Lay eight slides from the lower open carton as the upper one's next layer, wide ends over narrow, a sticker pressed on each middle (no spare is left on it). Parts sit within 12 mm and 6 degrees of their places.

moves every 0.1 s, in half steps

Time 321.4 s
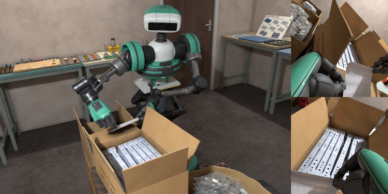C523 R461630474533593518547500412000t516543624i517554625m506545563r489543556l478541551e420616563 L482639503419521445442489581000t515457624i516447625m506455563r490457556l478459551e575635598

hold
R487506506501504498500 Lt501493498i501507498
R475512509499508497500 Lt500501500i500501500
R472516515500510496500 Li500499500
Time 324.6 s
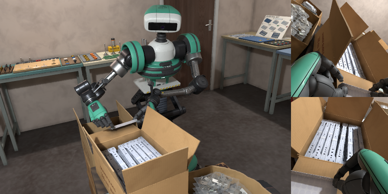C523 R455638489541591510531497405000t516543624i517554625m506545563r489543556l478541551e418632582 L482639503419521445442489581004t515466625i515438625m507456574r490460566l478460559e576635598

Lt500495500i500504500
Lt500495500i501507500
Lt500495500i501507500
Lt500495500i501506500
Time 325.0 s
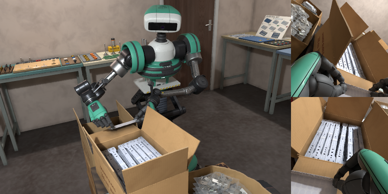C523 R455638489541591510531497405000t516543624i517554625m506545563r489543556l478541551e418632582 L482639503419521445442489581000t515460625i516444626m507456574r490460566l478460559e576635598

Lt501496499i501505498
Lt501490497i502511496m500500498r500500498l501500499
Lt502484493i503516493m500500497r500500497l501500497
Lt502480492i503519492m500500497
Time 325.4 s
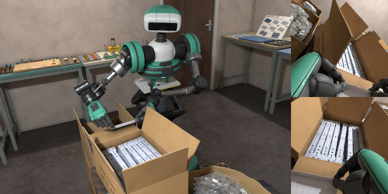C523 R455638489541591510531497405000t516543624i517554625m506545563r489543556l478541551e418632582 L482639503419521445442489581000t515458624i517448626m507456572r490460564l479460558e576635598

Lt502481492m500500497r500500497
Lt502483493m500500497r500500497l500500498
Lm500500497l500500498
Lm500500497r500500497l500499498
hold
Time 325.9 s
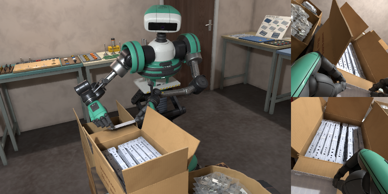C523 R455638489541591510531497405000t516543624i517554625m506545563r489543556l478541551e418632582 L482639503419521445442489581000t515457624i518448626m507456568r490460560l479460554e576635598

Lm500500497r500499497l500499498
hold
Lm500500497r500499498l500499498
hold
Rt503508498i500492497
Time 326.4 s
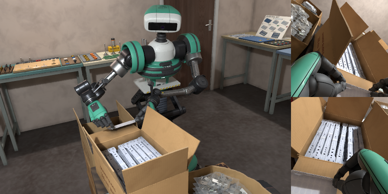C523 R455638489541591510531497405000t516543624i517554625m506545563r489543556l478541551e418632582 L482639503419521445442489581000t515457624i518448626m507456564r490459557l478458552e576635598

Rt503507498i500493497 Lt503482493m500499499r499499499l500500499
Rt503506498i501494498m500500501
Ri501495498r500499501
Rt503506498i501496498m500500502l501500501
Rt502505498r500499502
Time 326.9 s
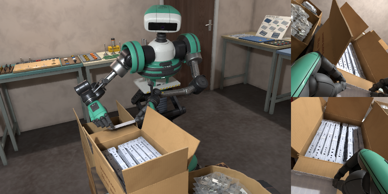C523 R455638489541591510531497405000t516543624i517554625m506545564r490542557l478541552e418632582 L482639503419521445442489581000t516457624i518448626m507455563r490458556l478458551e576635598

Rm500499502l501499502
Ri500495499r500500502
Rt502504499
Rm500500501r500500501
R498498499
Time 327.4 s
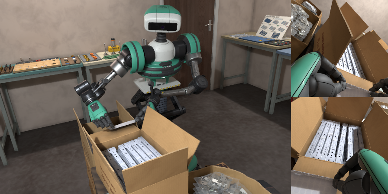C523 R455638489541591510531497405000t515542624i516554625m506544566r490542559l479540553e418632582 L482639503419521445442489581000t516457624i518448626m507455563r490458556l478458551e576635598

R496498499i500496499m500500501
R494496498l500500501
hold
hold
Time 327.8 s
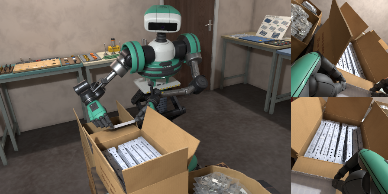C523 R454637489541591510531497405000t517542625i516554626m506544567r490542559l478540554e418631582 L482639503419520445442489581000t516457624i518448626m507455563r490458556l478458551e575635598

Lt504482492r500499499
hold
Rt500506498
hold
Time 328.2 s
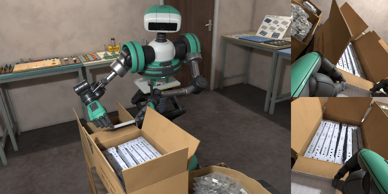C523 R454637489541591510531497405000t517542625i516553626m506544567r490542559l478540554e418631582 L482639503419521445442489581000t516457624i518448626m507455563r490457556l478458551e575635598

R496498499
R494498498
R493496497
R493496497
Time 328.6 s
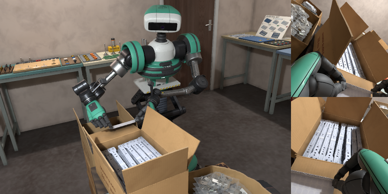C523 R453637488541591510531497405000t516542624i516554626m506544567r490542559l478540554e418631581 L482639503419521445442489581000t516457624i518448626m507455563r490457556l478458551e575635598

R491494496
R493494497t500503499i501496498m500500501
Rr500499501
R498500499t499503499
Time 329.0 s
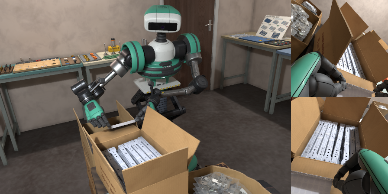C523 R452636488541591510531497405000t516544624i517554625m506544567r490541560l478540554e417630581 L482639503419521445442489581000t516457624i518448626m507455563r490457556l478458551e576635598

R500500500
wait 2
Rt500500499i500498499m500500502r500500502l501500501
Rt500493501i499504500m500499504r500500503l500500502
Rt500489501i499507500m500499504r500500504l500500503
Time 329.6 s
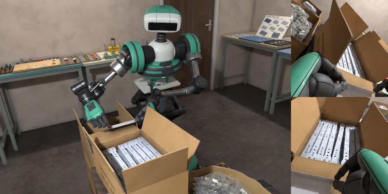C523 R452636488541591510531497405000t515542624i516555625m506544569r490541562l479540555e417630580 L482639503419521445442489581000t516457624i518448626m507455563r490457556l478458551e576635598

Rt500489500i499507500m500499504l500500503
Rt500493500m500500502r500500502
Rm500500502r500500502
R500498500m500501501l500499501
Rr500499501
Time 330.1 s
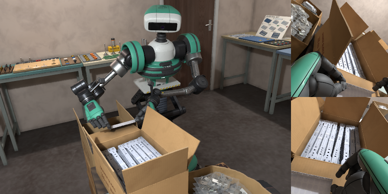C523 R452636487541591510531497405007t515531624i515562625m506543574r490541566l478540559e417630580 L482639503419521445442489581000t516457624i518448626m507455563r490457556l478458551e576635598

hold
Rl501500501
R506494502497492501500
R509490504496482500500e495486491
R513488505496478500500 Lt505482493
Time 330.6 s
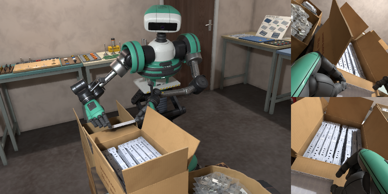C523 R452635488540591510534496406007t515531624i515562625m506544574r490540566l479539560e417629580 L482639503419521445442489581000t516457624i518448626m507455563r490457556l478458551e576635598

R513492505496480500500
R513506505497486501500
R512516503
R507514503
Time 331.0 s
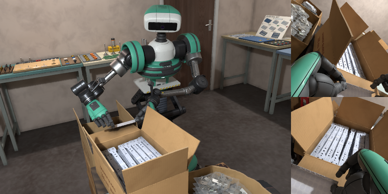C523 R455636489538592513546494411007t515531624i515562625m506544574r490540566l479539560e417628579 L482639503419521445442489581000t517457624i518448626m507455563r490457556l478458551e576635598

hold
hold
R500498500
Rt500503500i500498500
Rt500505500i501496500
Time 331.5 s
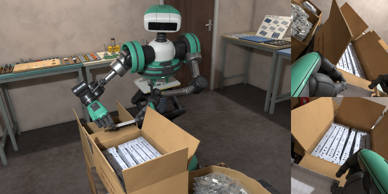C523 R456637489538592513546494411007t515531624i515562625m506544574r490540566l479539560e417629579 L482639503419521445442489581000t517457624i518448626m507455563r490457556l478458551e576635598

Rt500505500
Rt500505500i501496500
Rt500505500i500496500
Rt500505500i500496500
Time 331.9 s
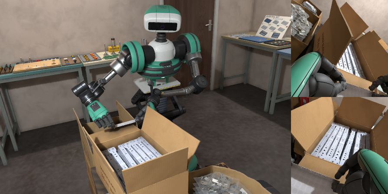C523 R456637489538592513546494411000t515537625i516557625m506544574r490540566l479539560e417629579 L482639503419521445442489581000t517457624i518448626m507455563r490457556l478458551e576635598

Rt500505500i500496500
Rt500504500i501496500
Rt500502499i500498499
Rt500506498i501495498m500500498r500500498l500500499
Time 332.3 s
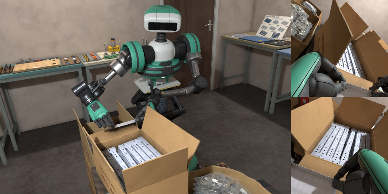C523 R456637489538592513546494411000t515541625i517554626m506544574r490540566l479539560e417629579 L482639503419521445442489581000t517457624i518448626m507455563r490457556l478458551e576635598

Rt501508497i501494497m500500497r500500497l500500497
Rm500500497
Rt500507498i501494498m500500497r500500497l501500497
Rt500506498m500500497r500500497
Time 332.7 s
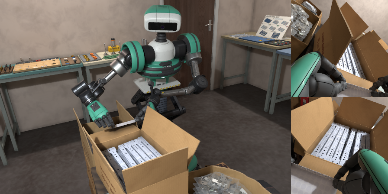C523 R456637489538592513546494411000t516542624i517554625m506544571r490540563l479540557e417629579 L482639503419521445442489581000t517457624i518448626m507455563r490457556l478458551e576635598

R498498499m500500497l501500498
R494498498m500500497r500500497l500500498
R493496497
R491494496m500500497r500501498l500501498
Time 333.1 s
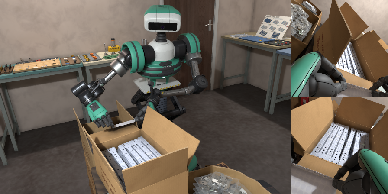C523 R455637489538592514546494411000t516542624i517553625m507544567r490540559l479540554e417628579 L482639503419520445442489581000t517457624i518448626m507455563r490457556l478458551e575635598

R491494494
R490494494
R489494496r500501499l500501499
R489492496
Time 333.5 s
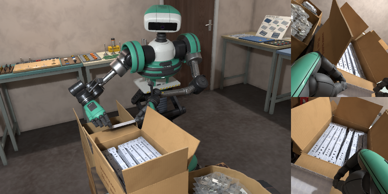C523 R452635487538592513546494411000t515542624i517553625m507544565r490541558l479541553e417627578 L483639503419521445442489581000t517457624i518448626m507455563r490457556l478458551e576635598

R489492496
R489494496t501506498r499501499
hold
R498498499
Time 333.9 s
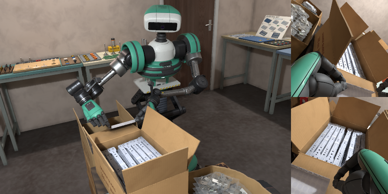C523 R451635487538592513546494411000t515542624i517553625m507544565r490542557l478541552e416626577 L482639503419521445442489581000t517457624i518448626m507455563r490457556l478458551e576635598

hold
hold
R532496480500492506500
R562492463501484513500
R577490453501480518500
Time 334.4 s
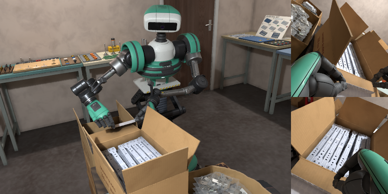C523 R459634482531594517553498415000t515542624i517553625m507544565r490542557l478542552e416621571 L482639503419521445442489581000t517457624i518448626m507455563r490457556l478458551e576635598

R576492455501480518500
R577492453499480519500 Lt505481491
R582494451497480518500e575496420
R589496450497478518500e595504420
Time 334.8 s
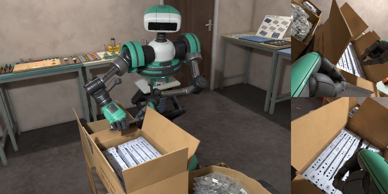C523 R474633472515597521565506424000t515542624i517553625m507544565r490542557l478542552e425614556 L482639503419521445442489581000t517457624i518448626m507455563r490457556l478458551e575635598

R598508449498478521500
R599516447497478523500
R591522455496480520500
R575522463495484517500
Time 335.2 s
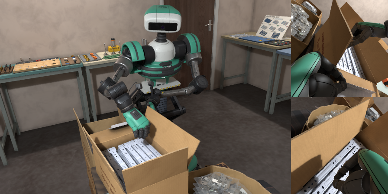C523 R492637461497598521574516435000t515542624i517553625m507544565r490542557l478542552e447611541 L483639503419520445442489581000t517457624i518448626m507455563r490457556l478458551e576635598

R546516477496490511500
R518508492
hold
hold
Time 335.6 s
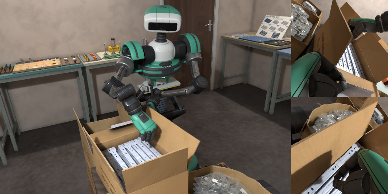C523 R496638459493598520575518437000t515542624i517553625m507544565r490542557l478542552e453610539 L482639503419521445442489581000t517457624i518448626m507455563r490457556l478458551e576635598

R502498501
hold
R503502499t501504499i500496499
R503510499501500503500t500501500i500499500
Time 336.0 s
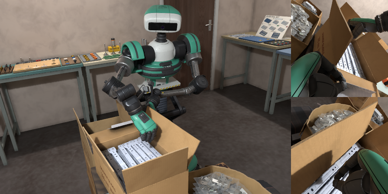C523 R496639459493598520575518437000t515542624i516554625m507544565r490542557l478542552e454610539 L483639503419520445442489581000t517457624i518448626m507455563r490457556l478458551e576635598

R504518500503500503500t500499500i500501500
R505522498505500504500t500499500i500501500
R505524498504500506500t500498500i500502500
R507522499502500505500t500497500i500503500
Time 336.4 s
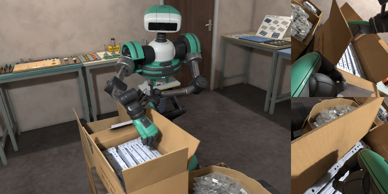C523 R497644459489597522575523437000t515540624i516555625m507544565r490542557l478542552e456610538 L483639503419521445442489581000t517457624i518448626m507455563r490457556l478458551e576635598

R506520500503500503500t500492500i499507500m500500502r500500502l500500502
R502512501t500487500i499512500m500499505l500498504
Rm500500504r500499506l500499503
Ri499507500m500501504l501498503
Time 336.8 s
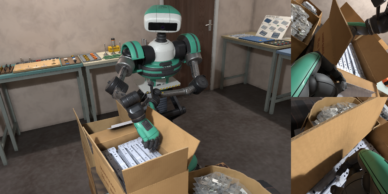C523 R498646459489596524574524438012t515528625i516567625m507544569r490541561l478540556e458610538 L482639503419521445442489581000t517457624i518448626m507455563r490457556l478458551e576635598

R500498500t500497500m500501503r500499505l501499503
Rl501499503
Rm500500502r500500502
Rt500504500l500500501
Rt499506499l500500501
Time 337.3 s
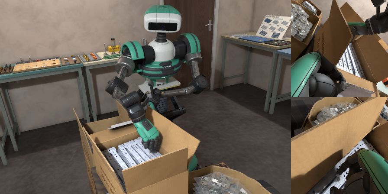C523 R498646458489597524574524438014t515527625i515569625m507544572r490541565l479539559e458610538 L482639503419521445442489581000t517457624i518448626m507455563r490457556l478458551e576635598

Rt500508498
Rt500508498
Rt501507498
Rt501507498
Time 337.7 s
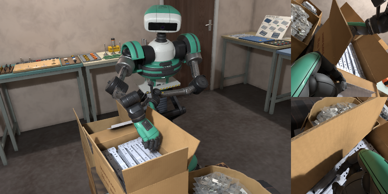C523 R498646458489597524574524438005t515536622i515569625m507544572r490541566l478539560e458610538 L482639503419521445442489581000t517457624i518448626m507455563r490457556l478458551e576635598

Rt501506499
Rt501505499
Rt501505499
Rt501505499
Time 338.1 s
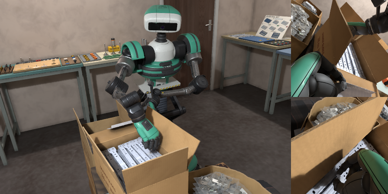C523 R498646458489597524574524438000t516543621i515569625m507544572r490541566l478539560e458610538 L482639503419521445442489581000t517457624i518448626m507455563r490457556l478458551e576635598

Rt501505499
Rt501505498
Rt501505498
Rt501505498i501499500
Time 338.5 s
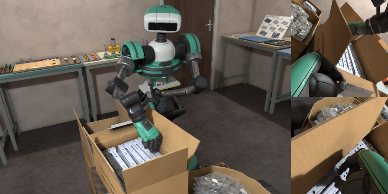C523 R498646458489597524574524438000t517548619i515569625m507544572r490541566l478539560e458610538 L482639503419521445442489581000t517457624i518448626m507455563r490457556l478458551e576635598

Rt501504499
Rt500504499i501498500
Rt500504498i501498500
Rt501504498
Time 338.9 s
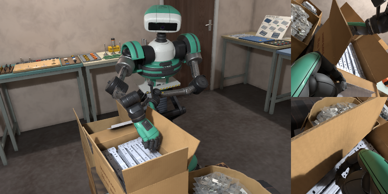C523 R498646458489597524574524438000t518554618i516567626m507544573r490541566l478539560e458610538 L482639503419521445442489581000t517457624i518448626m507455563r490457556l478458551e576635598

Rt501504498i501498500
Rt501503499
Ri501498500
Rt500501500
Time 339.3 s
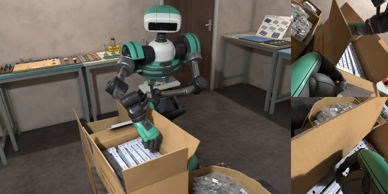C523 R498646458489597524574524438000t519557616i517566626m507544573r490541566l478539560e458610538 L482639503419521445442489581000t517457624i518448626m507455563r490457556l478458551e576635598

Ri501498500
hold
Ri501498500
Ri501498500
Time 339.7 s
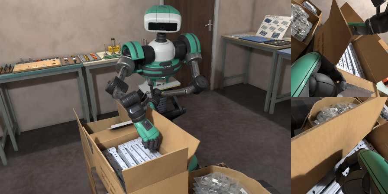C523 R498646458489597524574524438000t519557616i518565626m507544573r490541566l478539560e458610538 L482639503419521445442489581000t517457624i518448626m507455563r490457556l478458551e576635598

Ri501498500
Ri501497500
hold
Rt501504497i501497499
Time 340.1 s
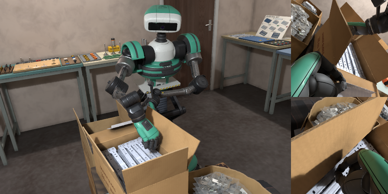C523 R498646458489597524574524438000t519557617i520564627m507544573r490541566l478539560e458610538 L482639503419521445442489581000t517457624i518448626m507455563r490457556l478458551e576635598

Ri501496499
hold
Rt501504498i501497499 Lt505482493
hold
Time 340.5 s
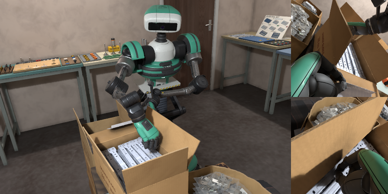C523 R498646458489597524574524438000t519558616i521565626m507544573r490541566l478539560e458610538 L482639503419521445442489581000t517457624i518448626m507455563r490457556l478458551e576635598

hold
Rt500503499i500498500
hold
hold
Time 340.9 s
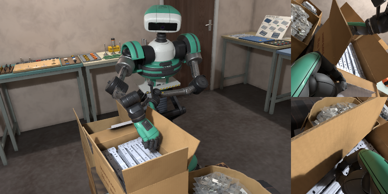C523 R498646458489597524574524438000t520559616i522566627m507544573r490541566l478539560e458610538 L482639503419521445442489581000t517457624i518448626m507455563r490457556l478458551e576635598

hold
R500500500i500496499
R499504493
R499506487
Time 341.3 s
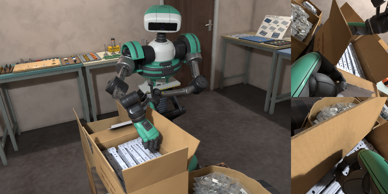C523 R497646458489597524574524438000t520559616i522566627m507544573r490541566l478539560e458609537 L482639503419521445442489581000t517457624i518448626m507455563r490457556l478458551e576635598

R504506489498500499500
R509508493497500497500
R508508497491500490500
R505508498485500483500
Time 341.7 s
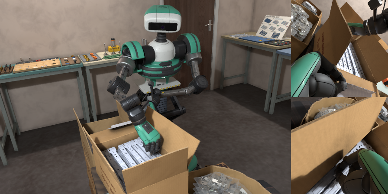C523 R499648456492597521575520437000t520559616i522566626m507544573r490541566l478539560e459610537 L483639503419520445442489581000t517457624i518448626m507455563r490457556l478458551e576635598

R502508501477502476500
R501510503474502468500
R499512502470500462500
R499514502468500461500i500498500
